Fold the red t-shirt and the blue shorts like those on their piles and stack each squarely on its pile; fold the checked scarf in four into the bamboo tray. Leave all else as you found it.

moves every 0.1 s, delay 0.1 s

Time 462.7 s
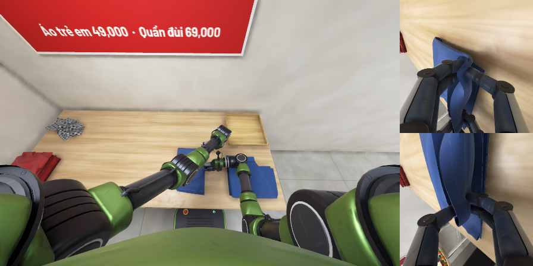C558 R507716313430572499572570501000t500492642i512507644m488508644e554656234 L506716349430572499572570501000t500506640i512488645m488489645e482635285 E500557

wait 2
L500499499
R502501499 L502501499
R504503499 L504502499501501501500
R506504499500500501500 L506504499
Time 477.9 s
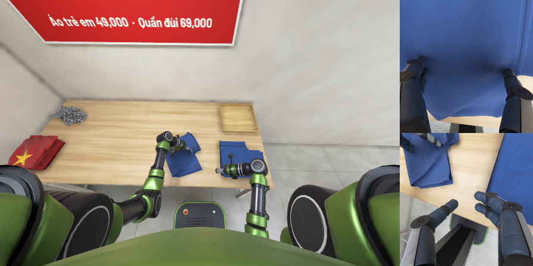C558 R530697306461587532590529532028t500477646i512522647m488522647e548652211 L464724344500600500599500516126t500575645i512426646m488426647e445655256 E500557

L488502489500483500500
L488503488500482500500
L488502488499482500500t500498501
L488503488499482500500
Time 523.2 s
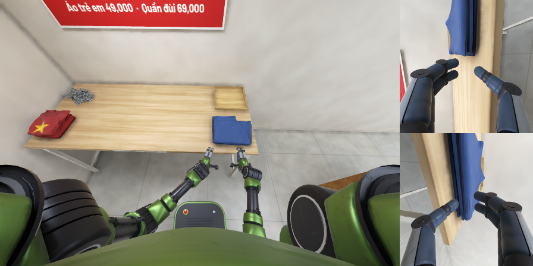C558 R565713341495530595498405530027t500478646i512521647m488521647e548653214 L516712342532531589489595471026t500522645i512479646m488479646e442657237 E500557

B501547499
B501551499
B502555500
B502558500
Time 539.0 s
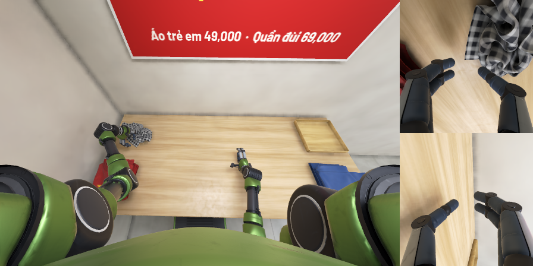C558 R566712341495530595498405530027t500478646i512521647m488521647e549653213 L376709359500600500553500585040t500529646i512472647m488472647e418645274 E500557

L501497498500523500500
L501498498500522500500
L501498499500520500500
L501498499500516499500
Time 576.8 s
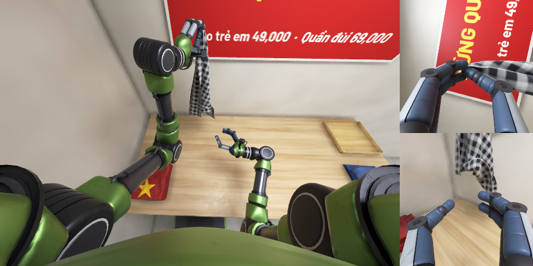C558 R528655340432500574574500568040t500471646i512528647m488528647e551656229 L498548378543477587510597521000t500504641i512494643m488494643e465626304 E500557

R488485506500498500500t500515496i500489497m500488497
R483481509500497500500t500504499i500497499m500497499
R478478514500496500500t500513496i500490498m500490498
R474478517500496500500t500495502i500503502m500503502
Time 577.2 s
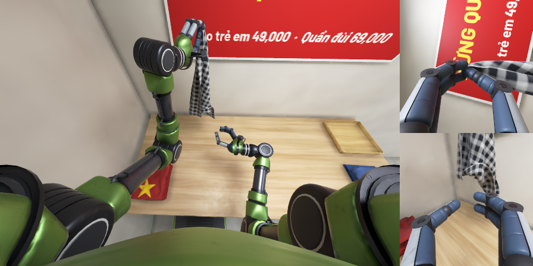C558 R524650343431500572572500569022t500481644i512521645m488520645e552656231 L498548378543477587510597521000t500504641i512494643m488494643e465626304 E500557

R471479520500496500500
R470483521500496501500
R472486522500496501500
R474490521500496500500m500501500
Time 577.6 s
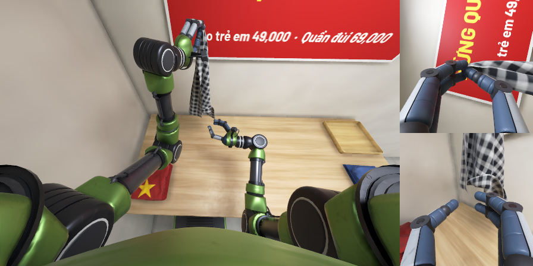C558 R515644349428500569569500572028t500477645i512523647m488522647e554657238 L498548378543477587510597521000t500504641i512494643m488494643e465626304 E500557

R479493517
R484495513501498500500
R490498507
hold
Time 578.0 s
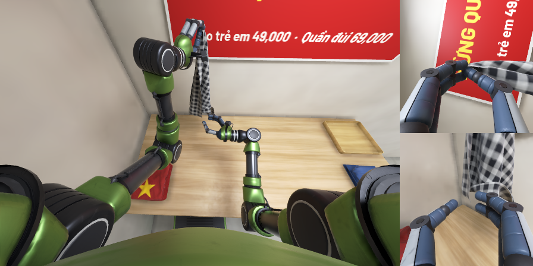C558 R508642355425500567567500575029t500476645i512523647m488523647e555656245 L498548378543477587510597521000t500504641i512494643m488494643e465626304 E500557

hold
hold
hold
R495499505 L499499499
R490499511499499499500
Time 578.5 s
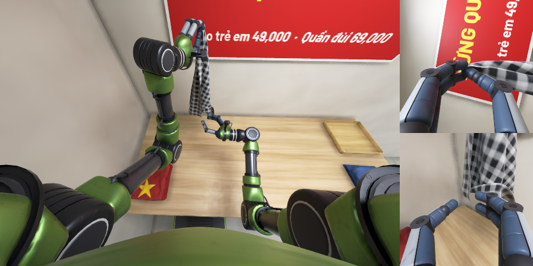C558 R507642355425500566566500575029t500476645i512523647m488523647e555656246 L498548378543477587510597521000t500504641i512494643m488494643e465626304 E500557

R485498515
R483498517
R482498516500500500500
R482498514
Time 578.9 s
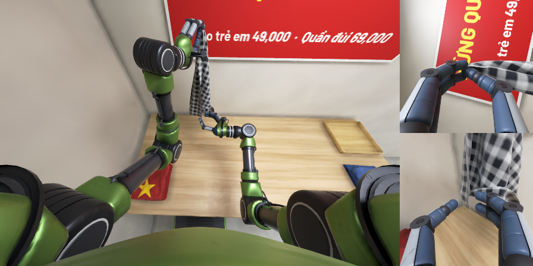C558 R503642360425501566566500575029t500476645i512523647m488523647e555656251 L498548378543477587510597521000t500504641i512494643m488494643e465626304 E500557

R483499511
R485499510
R489499506
hold
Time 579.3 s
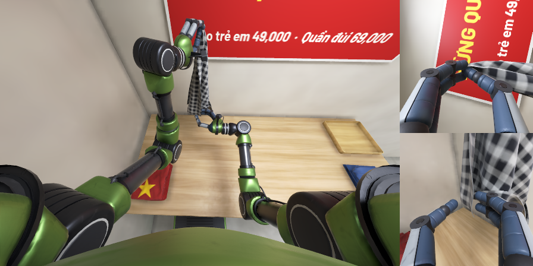C558 R498642364425500566566500575029t500476645i512523647m488523647e554655255 L498547378543477587510597521000t500504641i512494643m488494643e465626304 E500557

hold
hold
hold
R500499499
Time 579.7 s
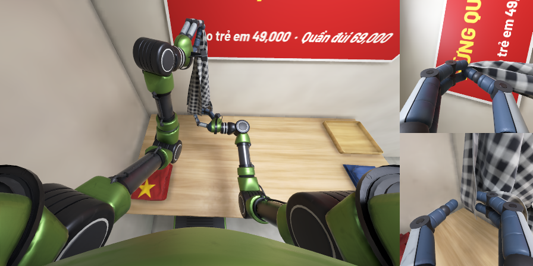C558 R497642365425501566566500575029t500476645i512523647m488523647e554655256 L498547378543477587510597521000t500504641i512494643m488494643e465626304 E500557

hold
hold
hold
hold
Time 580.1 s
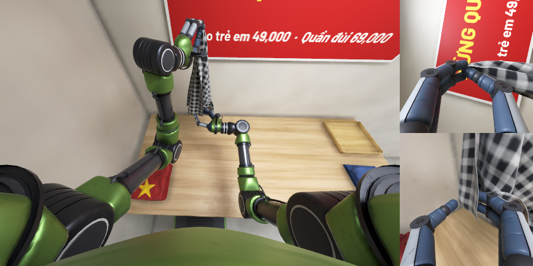C558 R497642365425501566566500575029t500476645i512523647m488523647e554655256 L498547378543477587510597521000t500504641i512494643m488494643e465626304 E500557

hold
hold
hold
hold
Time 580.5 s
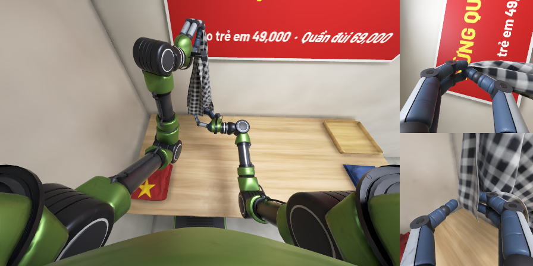C558 R497642365425500566566500575029t500476645i512523647m488523647e554655256 L498547378543477587510597521000t500504641i512494643m488494643e465626304 E500557

hold
hold
hold
hold
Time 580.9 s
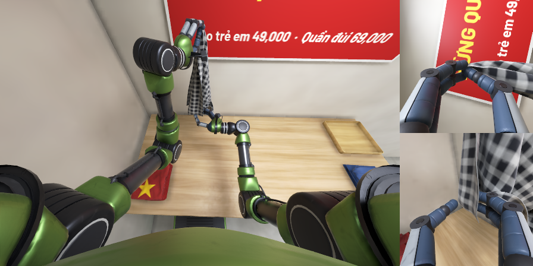C558 R497642365425500566566500575029t500476645i512523647m488523647e554655256 L498547378543477587510597521000t500504641i512494643m488494643e465626304 E500557

hold
hold
hold
hold
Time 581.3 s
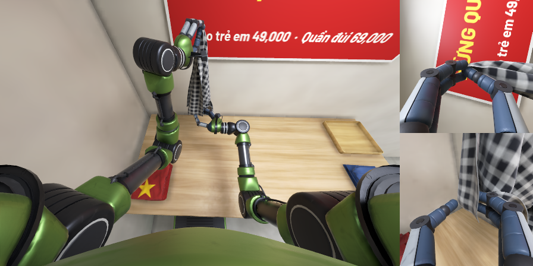C558 R497642365425500566566500575029t500476645i512523647m488523647e554655256 L498547378543477587510597521000t500504641i512494643m488494643e465626304 E500557

hold
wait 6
R500498499i500499500
R500497499m500499500
R500495499t500506499i500495499m500495499
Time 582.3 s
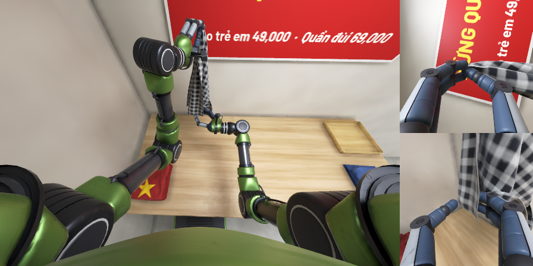C558 R497642365425501566566500575029t500476645i512523647m488523647e554655256 L498547378543477587510597521000t500504641i512494643m488494643e465626304 E500557

R499495499t500502500i500498500m500498500
Rt500508498i500493498m500494498
Rt500499500i500501500m500501500
Ri500501500m500501500
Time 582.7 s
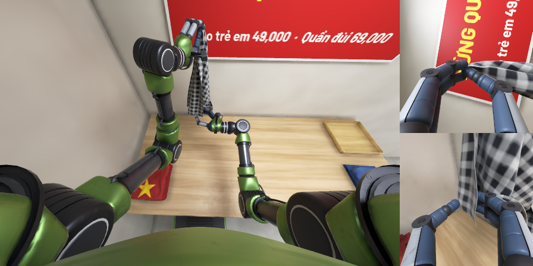C558 R497641365425501566566500575023t500480645i512520646m488520646e554655256 L498547378543477587510597521000t500504641i512494643m488494643e465626304 E500557

R500499498t500500501i500500501m500500501
Rt500509497i500493498m500493498
Rt500503499i500497499m500497499
Rt500513495i500489496m500489496
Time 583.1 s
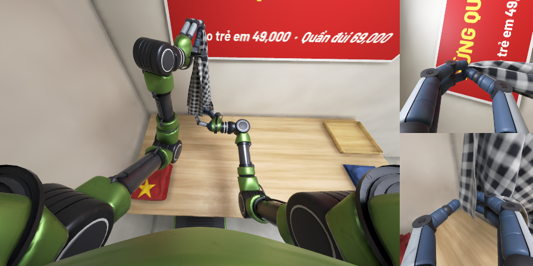C558 R497641365425501566566500575020t500482645i512518646m488519646e554655256 L498547378543477587510597521000t500504641i512494643m488494643e465626304 E500557

Rt500497502i500502501m500502501
Rt500506498i500495499m500495499
Rt500494504i500503503m500503503
Rt500504499i500496500m500497500
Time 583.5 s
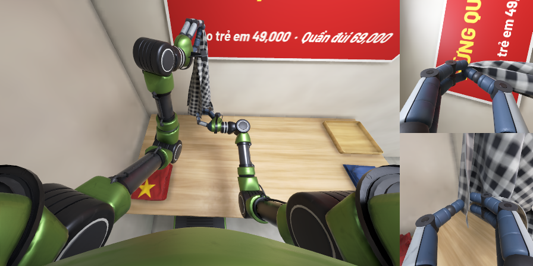C558 R497641365425500566566500575010t500487643i512514645m488514645e554655256 L498547378543477587510597521000t500504641i512494643m488494643e465626304 E500557

Rt500497503i500501502m500501502
Rt500504499i500496499m500496499
Rt500513494i500489496m500489496
Rt500503499i500497499m500498499
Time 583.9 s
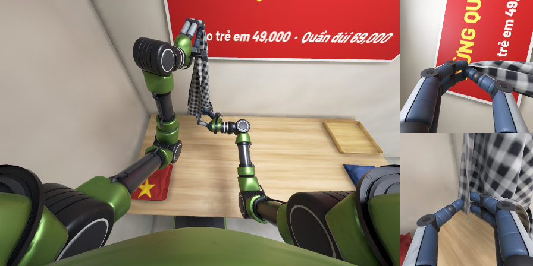C558 R497641365425501566566500575008t500487645i512512646m488513646e554655256 L498547378543477587510597521000t500504641i512494643m488494643e465626304 E500557

Rt500507497i500494498m500494498
Rt500497502i500501501m500502501
Rt500508496i500492497m500493497
Rt500517490i500485493m500485493
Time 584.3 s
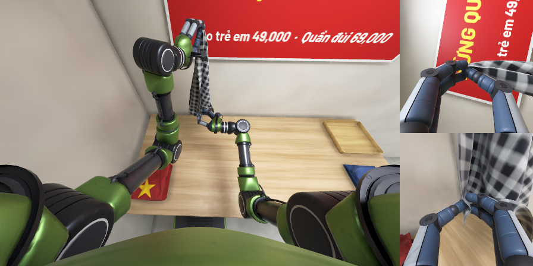C558 R497641365425501566566500575000t500494642i512507644m488508644e554655256 L498547378543477587510597521000t500504641i512494643m488494643e465626304 E500557

Rt500522486i500481490m500481491
Rm500482491
Rt500521487i500482490
hold
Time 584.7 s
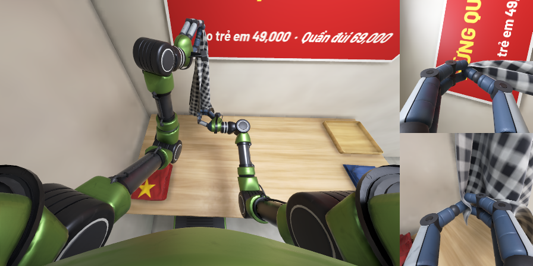C558 R497641365425500566566500575000t500496641i512505644m488505643e554655256 L498547378543477587510597521000t500504641i512494643m488494643e465626304 E500557

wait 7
R503497499502501499500 L498499498
R507494499504502497500 L497499499
R513490499506503494500 L495500499499500500500
R517486499508504491500 L493501499
R522482500510504488500 L490502499
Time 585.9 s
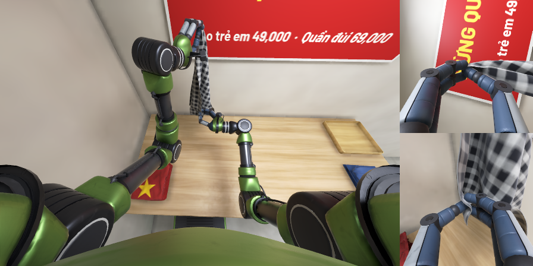C558 R500639365426500568567494574000t500496641i512505644m488505643e554655256 L497548378543477587510597521000t500504641i512494643m488494643e464626304 E500557

R525479501512505486500 L488503500
R527477502513505486500 L486505500
R527477502513506485500 L485506500500499501500
R526477502513506485500 L485508500
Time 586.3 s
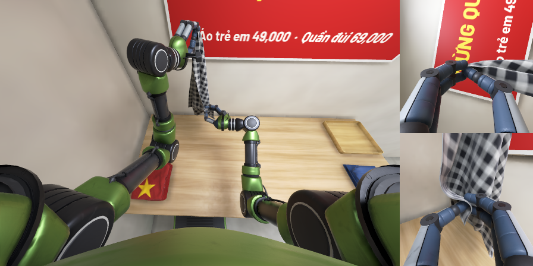C558 R508633366430502571569475568000t500496641i512505644m488505643e555655256 L493549379543478587510597520000t500504641i512494643m488494643e462627304 E500557

R526477502514506485500 L484509500
R525477503514506485500 L483510501499499500500
R524477504514506485500 L483511501
R523476504513506485500 L482511501
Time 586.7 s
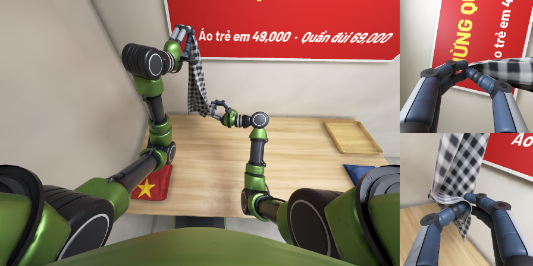C558 R516626367435502576567454558000t500496641i512505644m488505643e556655258 L488552379543478588509598520000t500504641i512494643m488494643e458629303 E500557

R522476505513506485500 L482512500
R521476504513506485500 L481513500
R520476505513506485500 L481513500499500500500
R520475505514506485500 L481513500
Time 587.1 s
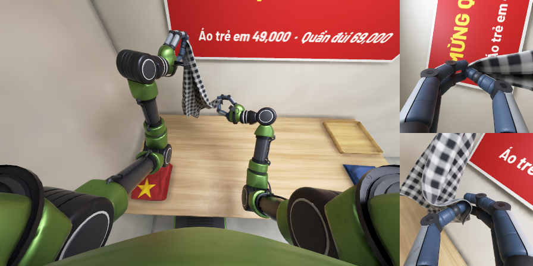C558 R523618369440500580561436546000t500496641i512504644m488505643e558654261 L483556380542479588509598519000t500504641i512494643m488494643e454632300 E500557

R519475505514506485500 L481514501
R518476505514506485500 L480515501500499501500
R517476506514506485500 L479517501499499501500
R516476507513507485500 L478519501
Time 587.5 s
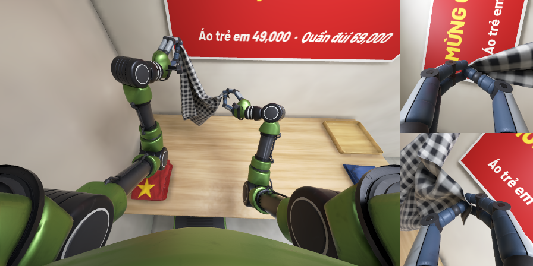C558 R530611372445497583552421532000t500496641i512504644m488505643e559653265 L476561381542480588509598518000t500504641i512494643m488494643e449635297 E500557

R516476508513507485500i500483491 L477520501
R515475509513507485500 L476522501
R515475510514506485500 L475524500499499500500
R514475511514506484500 L475526501
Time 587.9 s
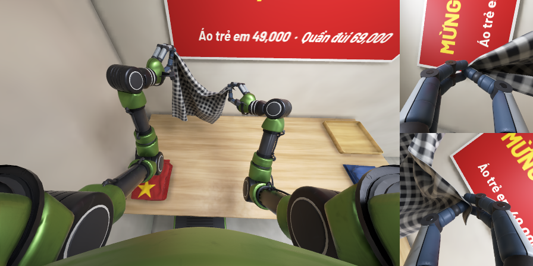C558 R535603375450493586539409516000t500496641i512504644m488505643e560652269 L469568381542481589508598517000t500504641i512494643m488494643e445639293 E500557

R513475511514506484500 L474528501
R513475512513506485500 L474529501499500501500
R512475512513506485500 L473530501
R510476511512506486500 L474529501
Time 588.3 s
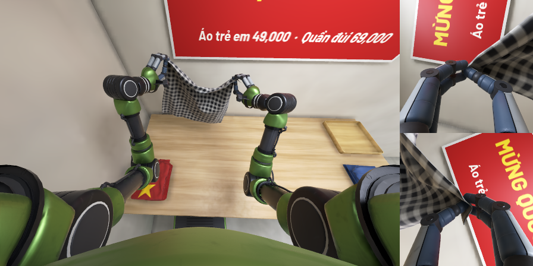C558 R539595379454488588524403500000t500496641i512504644m488505643e560650274 L461577382541482589508598516000t500504641i512494643m488494643e441643286 E500557

R509478510511505488500 L477527500499499500500t500480488
R507482508509504490500 L481522500
R505487506507503493500 L486516499m500517492
R503492503505502495500 L492509499i500518491
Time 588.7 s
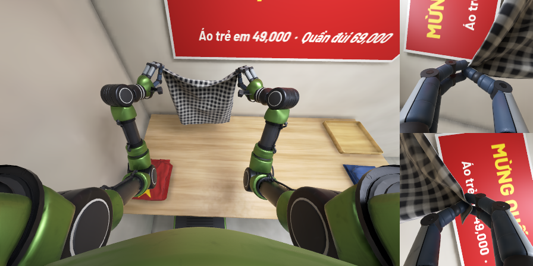C558 R542589383456484588511401487000t500496641i512504644m488505643e561648278 L454585382541483590508599515000t500504641i512494644m488494643e438647279 E500557

hold
L498501499m500517491
R500499499 Lt500479487
hold
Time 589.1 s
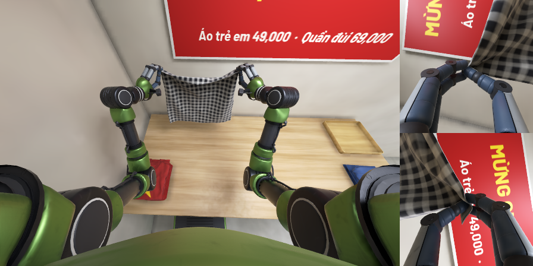C558 R543587384457482588507402484000t500496641i512503644m488505643e561647279 L452587383541483590507599515000t500504641i512494644m488495644e437647278 E500557

hold
hold
hold
R501499498 L501499499
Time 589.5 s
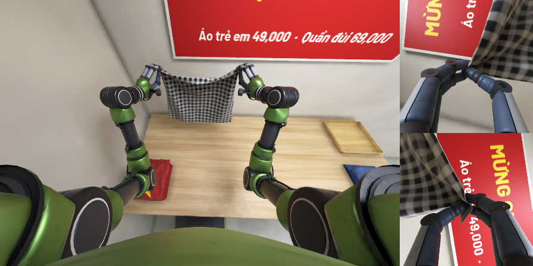C558 R543587384457482588507402484000t500496641i512503644m488505643e561647279 L452587383541483590507599515000t500504641i512494644m488495644e437647278 E500557

hold
hold
hold
hold
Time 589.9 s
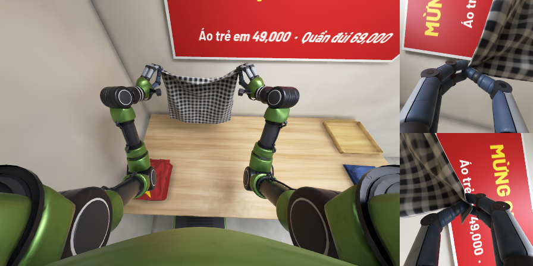C558 R543587384457482588507402484000t500496641i512503644m488505643e561647279 L452587383540483590507599515000t500504641i512494644m488495644e437647278 E500557

hold
hold
hold
hold
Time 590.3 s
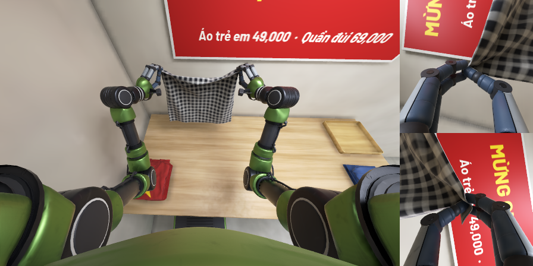C558 R543587384457482588507402484000t500496641i512503644m488505643e561648279 L453587383541483590507599515000t500504641i512494644m488495644e437647278 E500557

hold
hold
hold
hold
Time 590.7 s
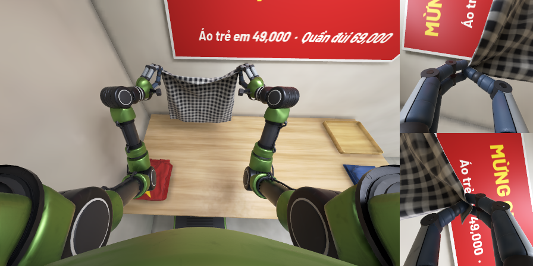C558 R543587384457482588507402484000t500496641i512503644m488505643e561648279 L452587383541483590507599515000t500504641i512494644m488495644e437647278 E500557

hold
hold
hold
hold
